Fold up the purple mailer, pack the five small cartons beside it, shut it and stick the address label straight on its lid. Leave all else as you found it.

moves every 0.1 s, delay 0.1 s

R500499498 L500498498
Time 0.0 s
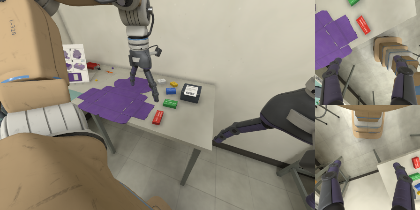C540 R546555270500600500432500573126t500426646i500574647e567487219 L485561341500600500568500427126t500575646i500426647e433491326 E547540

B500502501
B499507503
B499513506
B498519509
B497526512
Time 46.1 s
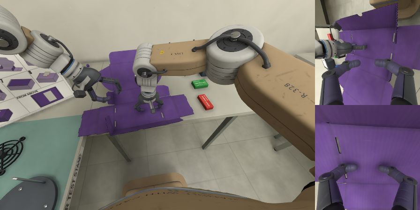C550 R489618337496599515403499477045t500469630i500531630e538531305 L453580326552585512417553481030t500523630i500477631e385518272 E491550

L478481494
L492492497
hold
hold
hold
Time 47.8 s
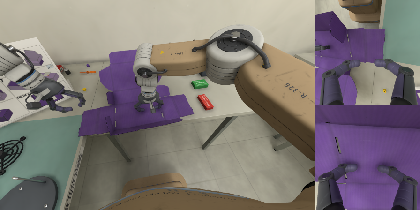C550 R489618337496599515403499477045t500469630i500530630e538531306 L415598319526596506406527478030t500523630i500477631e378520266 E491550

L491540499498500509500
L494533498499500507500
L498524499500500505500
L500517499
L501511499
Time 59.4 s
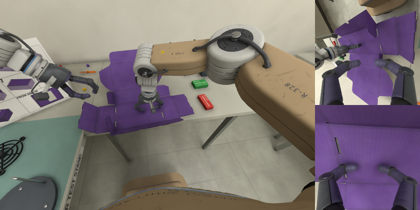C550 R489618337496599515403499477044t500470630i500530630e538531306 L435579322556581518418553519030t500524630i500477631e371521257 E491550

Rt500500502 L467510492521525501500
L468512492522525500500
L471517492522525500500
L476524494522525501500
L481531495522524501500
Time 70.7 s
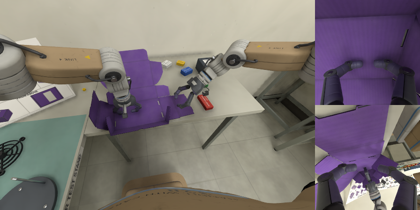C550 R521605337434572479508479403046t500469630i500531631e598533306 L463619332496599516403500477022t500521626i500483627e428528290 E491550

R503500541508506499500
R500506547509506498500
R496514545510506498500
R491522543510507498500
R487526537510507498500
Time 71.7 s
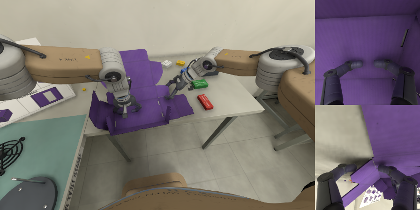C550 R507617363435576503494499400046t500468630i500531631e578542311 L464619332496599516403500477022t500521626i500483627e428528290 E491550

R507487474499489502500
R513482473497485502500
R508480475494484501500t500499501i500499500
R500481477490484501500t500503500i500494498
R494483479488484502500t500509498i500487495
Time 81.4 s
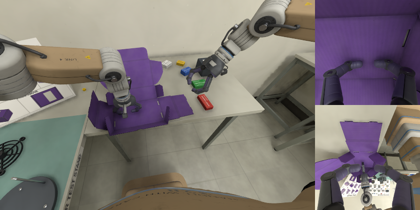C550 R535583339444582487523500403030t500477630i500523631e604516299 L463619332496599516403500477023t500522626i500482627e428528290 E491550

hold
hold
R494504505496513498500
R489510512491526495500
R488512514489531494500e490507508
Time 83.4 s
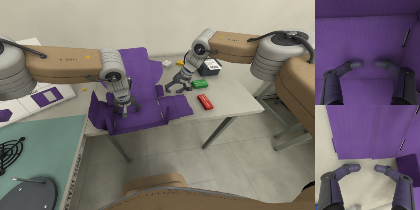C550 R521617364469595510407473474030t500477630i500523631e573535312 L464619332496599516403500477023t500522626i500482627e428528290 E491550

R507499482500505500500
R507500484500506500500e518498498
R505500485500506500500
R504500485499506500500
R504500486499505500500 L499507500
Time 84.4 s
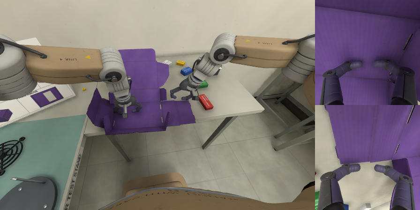C550 R528610348464592513407466488030t500477630i500523631e599533306 L464619332496599516403500477023t500521626i500481627e428528290 E491550

R520494456496498509500
R520495455496498509500
R520497455496498509500
R519501457496498509500e537507466
R514513468497498508500
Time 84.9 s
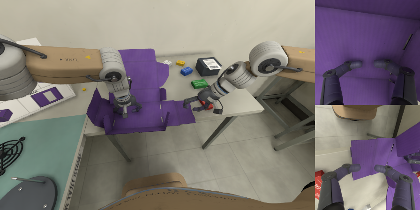C550 R538607327451587508413452488029t500477630i500523631e618537293 L464619332496599516403500477023t500521626i500481627e428528291 E491550

R508522481498499506500
R503516492
hold
hold
hold
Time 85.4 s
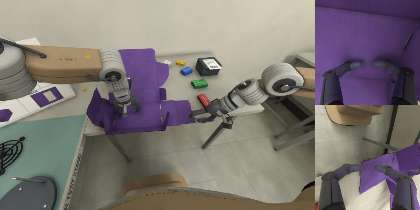C550 R542614317444583505418445488029t500477630i500523631e625541285 L464619332496599516403500477023t500521626i500481627e428528291 E491550

R499506500
R498513501
R494513500
R490509500
R486504500
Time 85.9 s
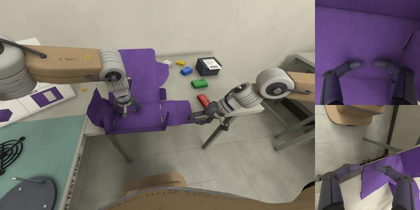C550 R540619318444583505418444488029t500477630i500523631e623544287 L464619332496599516403500477023t500521626i500481627e428528291 E491550

R485499499
R488491499
R492483500500499501500
R493479503499499502500
R491478507498499504500
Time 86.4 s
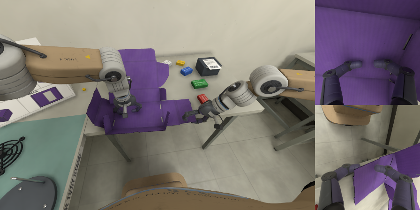C550 R535614318442582504419443488030t500477630i500523631e621542290 L464619332496599516403500477023t500521626i500481627e428528291 E491550

R487480510497499505500
R483482512497499506500
R481486513498499506500e489496511
R479489513498500505500
R477492513498500502500
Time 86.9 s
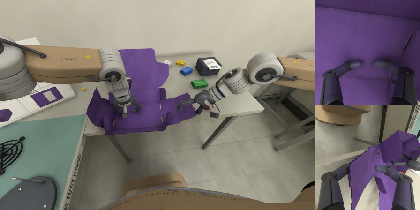C550 R526606325435576499425435490030t500476630i500523631e616540295 L464619332496599516403500477023t500521626i500481627e428528291 E491550

R476493512498500498500
R476490510498500495500
R475487508499501492500t500501499
R473484507499501489500
R471483505499500488500
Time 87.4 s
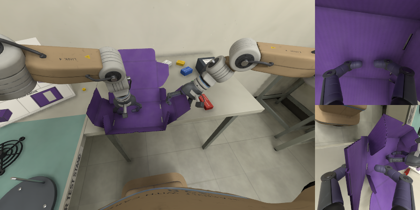C550 R513601330443582496418443493031t500476630i500523631e600534305 L464619332496599516403500477023t500521626i500481627e428528291 E491550

R470483503500500489500
R469483501501500490500
R471483499t500502500
R474484497
R478487497500500501500
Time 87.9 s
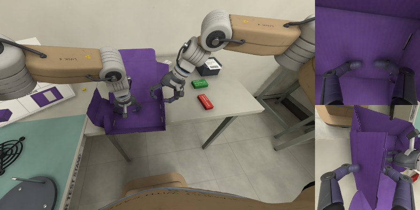C550 R499592331454589496412454493031t500476630i500523631e580525311 L464619332496599516403500477023t500521626i500481627e428528290 E491550

R480491497500500504500t500502499
R480496498500500506500
R484499498501499506500
R495490496507490505500t500502500e506494498
R509479495513480503500e515484495
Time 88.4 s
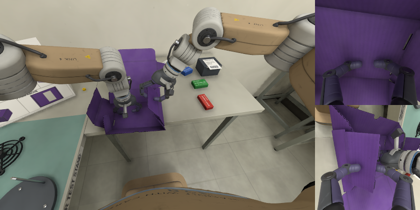C550 R491589330447585496416447486029t500477629i500523631e578525311 L464619332496599516403500477023t500521626i500481627e428528290 E491550

R518474495516476502500
R523477495516475502500
R526481496516475502500t500499500
R529485496516475502500
R531491497516475502500
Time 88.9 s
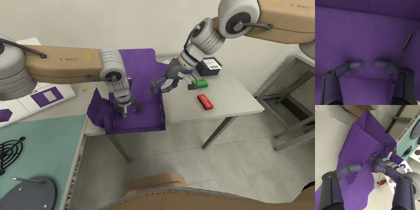C550 R504578328445583497437456436029t500477630i500523631e592518306 L464619332496599516403500477023t500521626i500481627e428528291 E491550

R532497498516475502500
R534502499516474501500
R535506499516475501500
R536507499517475502500e527502484
R536507499516475502500
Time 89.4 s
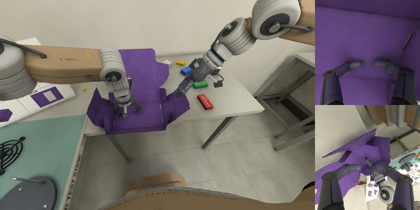C550 R522580328443582497476480405029t500477630i500523631e608519298 L464619332496599516403500477023t500521626i500481627e428528291 E491550

R536508500517475501500
R533508501516477501500
R520504501509485501500
hold
hold
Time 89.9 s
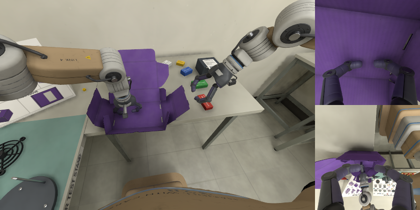C550 R535583328442581495508500400029t500477630i500523631e616521292 L464619332496599516403500477023t500521626i500481627e428528291 E491550

R498499499500500499500
R499499499
hold
Rt500499501
Rt500489506i500510506
Rt500464511i500536512
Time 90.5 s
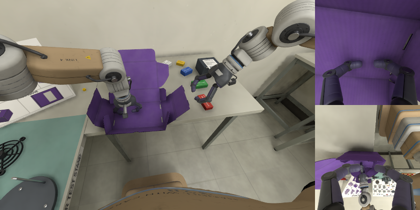C550 R535583328442582495508500400034t500474632i500525633e616521293 L464619332496599516403500477023t500521626i500481627e428528291 E491550

Rt500440504i500563505
Rt500438491i500565492
hold
Rt500480489i500521488
Rt500493495i500508494
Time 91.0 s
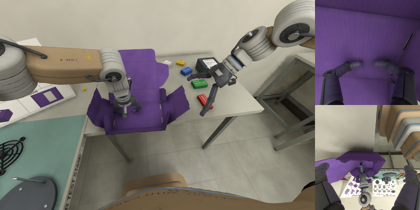C550 R535583328442582495508500400126t500403630i500597633e616521293 L464619332496599516403500477023t500521626i500481627e428528291 E491550

hold
R498501500
R492516506500500504500
R485532511500500508500
R482541513500500509500
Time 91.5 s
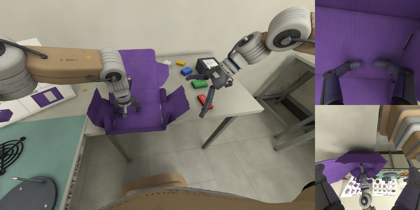C550 R532590331438578494509500400126t500398626i500602629e614526295 L464619332496599516403500477023t500521626i500481627e428528291 E491550

R482543510500501507500
R483545505500501505500
R483544500e488525509
R475536498501501502500e483521512
R466528497501501502500e478519513
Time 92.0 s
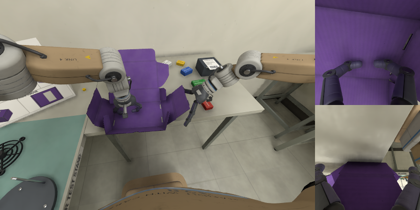C550 R522612333432573494509499400126t500398626i500602629e607539301 L464619332496599516403500477023t500521626i500481627e428528291 E491550

R462517496
R463509496501500501500
R469503497
R477499498500501501500
R480499497
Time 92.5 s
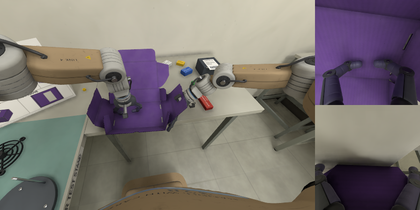C550 R505618332431572494508500400126t500398626i500602629e596545307 L464619332496599516403500477023t500521626i500481627e428528291 E491550

R482498497
R487494498500500504500
R491488498500500508500
R493486498500500510500
R495486498500499511500t500505503i500494505
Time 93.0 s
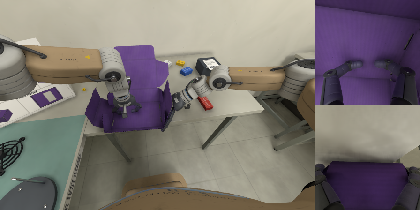C550 R500616331424565494508500400126t500398626i500602628e597548306 L463619332496599516403500477024t500523626i500482626e428528290 E491550

R496487498500499511500t500515510i500477515
R497487499500500510500t500525515i500458521
R498488499500500508500t500528514i500454519
R497489499500500506500t500527512i500456515
R497490500500500504500t500533513i500452509
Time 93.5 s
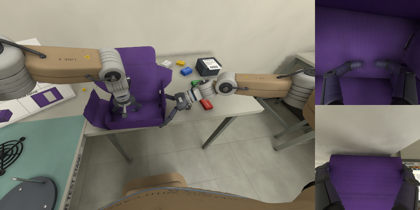C550 R501612331415552493508500400126t500412635i500583640e602552303 L463619332496599516403500477023t500523626i500483626e427528290 E491550

R499491500500500503500i500454509 L501509497
R500493500500500503500
R501494499500500503500
R502496499
R502498499t500530511i500459508
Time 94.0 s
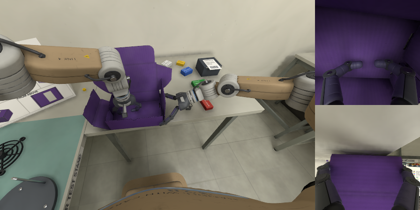C550 R502610331413548494507500400126t500412637i500580640e604553302 L463619332497599516403501477024t500522626i500482625e428528290 E491550

R502499499500499500500t500528511i500464509
R502500499t500525510i500468509
Rt500523509i500471508
Rt500521509i500474508
Rt500520509i500476508
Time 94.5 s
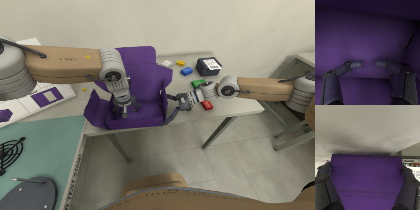C550 R502611331412548494507500400126t500413637i500582640e604554301 L464619332496599516403500477024t500522626i500482626e428528290 E491550

Ri500476508
Ri500477508
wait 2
R500498499
R500499498i500475508
hold
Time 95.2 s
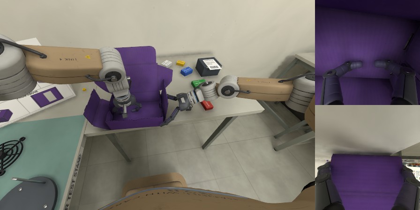C550 R502612331412548494507500400126t500412637i500582640e604554301 L463619332496599516403500477024t500522626i500482626e428528290 E491550

R500499498 L501506497
R500499498t500521509i500473508 L500494496
L499478495500501498500
Rt500523509i500472509 L499459495502503494500t500503502i500495502
Rt500525509i500468509 L499449494502504490500t500506501i500493501e469471490
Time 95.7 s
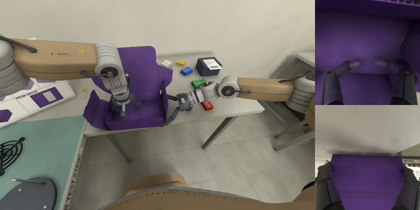C551 R502612330412548493508500400126t500413637i500582639e604554300 L464610331500599517402504479029t500523630i500478630e423522288 E491550

Rt500526510i500466510 L493447494502505487500t500508502i500491501e460471485
Rt500526510i500464510 L486450494502506487500t500506501
Ri500462510 L478451493503507486500t500503500
Rt500525509i500463510 L471456493502506485500t500501499
Rt500524509i500465510 L462466494502504482500
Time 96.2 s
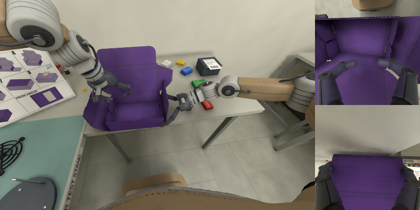C550 R502611330412548493508500400126t500414638i500583639e604553301 L456584328526594521405528490045t500531630i500469631e398511277 E491550

Rt500523509i500466510 L455474495502502477500
L450484495502501474500
Rt500522508i500467510 L449492495502500474500
Rt500521508i500468510 L451502494502500474500e463533461
L454512494502500474500e473533467
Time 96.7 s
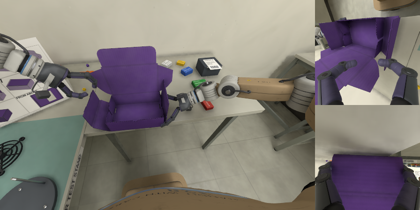C550 R503612330413548493508500400126t500414638i500583639e605553301 L432577326565572524427568493046t500531630i500469631e369525255 E491550

Ri500467510 L465526495502500479500e485530479
L478536496502500484500e492529491
L489539497501500489500
L495537498501500492500
L499523499
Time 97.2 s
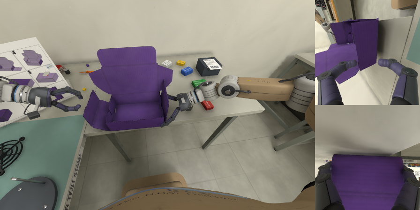C550 R503611330413548493508500400126t500414638i500583639e605553301 L421594325583551525449586496046t500531630i500469631e365540249 E491550

L500508499
hold
hold
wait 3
R502498499i500466510 L501498499
R503498499 L502497499
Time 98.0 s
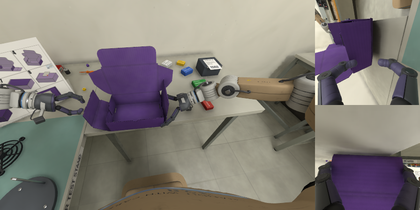C550 R503612330413548493508500400126t500414638i500583639e605553301 L420597325583550525449586496046t500531630i500469631e365541249 E491550

hold
hold
hold
L510504496
L520508493500500499500
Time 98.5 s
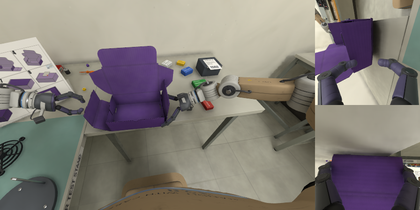C550 R503611330413548493508500400126t500414638i500583639e605553301 L422597324583550525449586496046t500531630i500469631e365541249 E491550

L530502495500499497500
L535494500500498496500
L536491502500498496500
L535493503500499497500
L534497502501500497500
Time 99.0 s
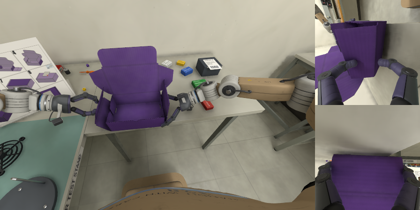C550 R503611330413548493508500400126t500414638i500583639e605553301 L440596325585545527455589494046t500531630i500469631e366546251 E491550

Rt500521508i500465510 L531500502t500502501
L520502501500500501500t500498500i500505498
L509503500499500506500t500501501i500501500
L505503499498500515500t500497499i500506498
L505504499498500523500t500496499i500506499e511474521
